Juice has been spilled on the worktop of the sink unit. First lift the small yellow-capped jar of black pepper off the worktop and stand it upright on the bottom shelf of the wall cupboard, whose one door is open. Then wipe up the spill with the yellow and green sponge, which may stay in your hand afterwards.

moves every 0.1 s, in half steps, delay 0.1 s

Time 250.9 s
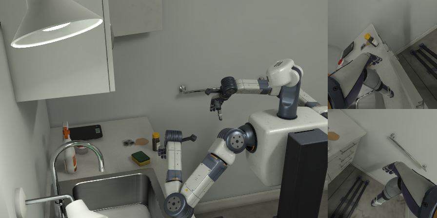C524 R567707702500600500474500596096t515488623i521606624m504606625r487607622l472604602e655671695 L506744643500600500526500404096t515512623i521394624m504394625r487393622l472396602e514736547

hold
R500494500 L500494500
R500482500e500482500 L500482500e500482500
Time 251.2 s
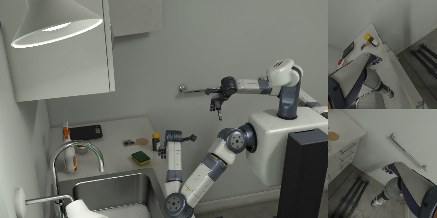C524 R567707702500600500474500596096t515488623i521606624m504606625r487607622l472604602e655671695 L506744643500600500526500404096t515512623i521394624m504394625r487393622l472396602e514736547

R500464500e500464500 L500464500e500464500
R500452500e500454500 L500452500e499454502
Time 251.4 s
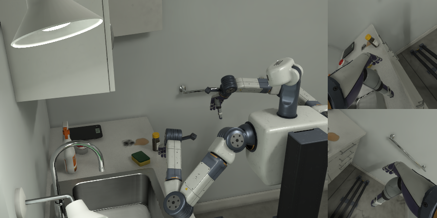C524 R567704702500600500474500596096t515488623i521606624m504606625r487607622l472604602e655669695 L506741643500600500526500404096t515512623i521394624m504394625r487393622l472396602e513734548

R501448498e498452499 L501448498e496454502
R500452500e498454499 L500452500e496456502
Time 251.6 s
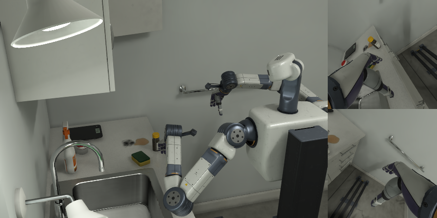C524 R567698702500600500474500596096t515488623i521606624m504606625r487607622l472604602e655664695 L506736643500600500526500404096t515512623i521394624m504394625r487393622l472396602e513729548

R500460500e500458500 L499460502e500460500
R500472500e500466500 L499472502e508464496
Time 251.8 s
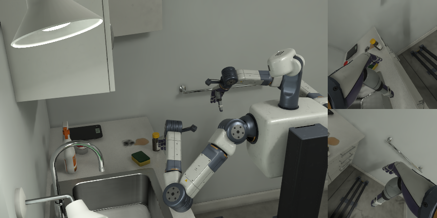C524 R567693702500600500474500596096t515488623i521606624m504606625r487607622l472604602e655659695 L506731643500600500526500404096t515512623i521394624m504394625r487393622l472396602e513724548

L500488500e508478496
hold
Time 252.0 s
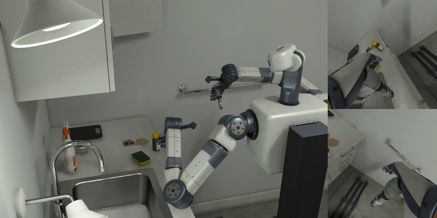C524 R567690702500600500474500596096t515488623i521606624m504606625r487607622l472604602e655655695 L506728643500600500527500404096t515512623i521394624m504394625r487393622l472396602e513720548

hold
hold
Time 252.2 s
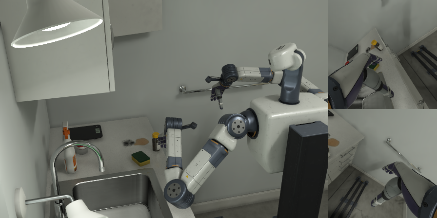C524 R567691702500600500473500596096t515488623i521606624m504606625r487607622l472604602e655655695 L506728643500600500527500404096t515512623i521394624m504394625r487393622l472396602e514719547

hold
hold
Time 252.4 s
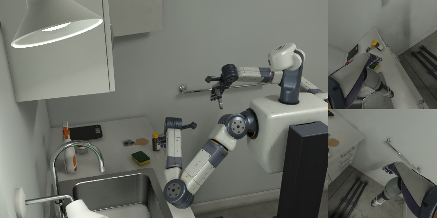C524 R567691702500600500473500596096t515488623i521606624m504606625r487607622l472604602e655655695 L506728643500600500526500404096t515512623i521394624m504394625r487393622l472396602e514719547

B501500504
B504500511
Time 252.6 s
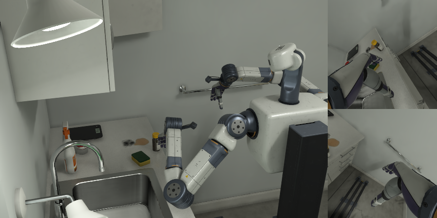C524 R567691702500600500473500596096t515488623i521606624m504606625r487607622l472604602e655655695 L506728643500600500527500404096t515512623i521394624m504394625r487393622l472396602e514719547

R497500500 B507500519
B510500527
